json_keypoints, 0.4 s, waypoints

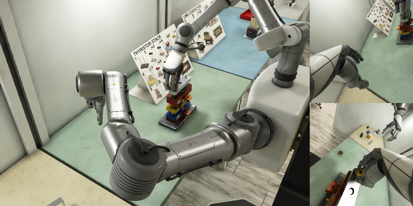R 490 -42 223, 0 0 -100, -3 100 0, 26, tips 15 28 134, 26 71 135, 6 70 135, -11 46 60. L 565 339 285, 0 0 -100, -76 65 0, 69, tips 12 -8 134, 26 -93 136, 7 -93 135, -11 -44 71. Base. Camera -81 903 987, 46 -64 -62, -81 -58 0
{"right": {"points": [490.9, -41.8, 342.8, 490.9, -64.6, 222.7, 489.7, -18.5, 222.8], "thumb": [15.0, 28.3, 133.5], "index": [25.7, 70.9, 135.0], "middle": [6.2, 70.5, 134.9], "ring": [-10.6, 46.0, 60.0]}, "left": {"points": [565.7, 339.4, 404.7, 531.2, 368.2, 284.9, 599.3, 310.6, 284.6], "thumb": [11.6, -7.9, 133.5], "index": [25.9, -93.2, 135.7], "middle": [7.2, -93.5, 135.2], "ring": [-10.8, -43.7, 71.0]}, "base": [0.0, 0.0, 0.000]}

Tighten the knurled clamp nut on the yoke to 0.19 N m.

{"right": {"points": [490.8, -41.5, 344.2, 491.8, -65.2, 224.2, 488.3, -17.8, 224.2], "thumb": [14.9, 27.2, 133.5], "index": [26.0, 71.8, 135.0], "middle": [6.3, 71.5, 135.0], "ring": [-10.6, 45.2, 60.8]}, "left": {"points": [565.5, 339.8, 404.7, 531.1, 368.6, 284.8, 599.2, 311.0, 284.6], "thumb": [11.7, -7.8, 133.5], "index": [25.8, -93.3, 135.7], "middle": [7.2, -93.6, 135.3], "ring": [-10.8, -43.7, 71.1]}, "base": [-0.1, 0.0, 0.000]}
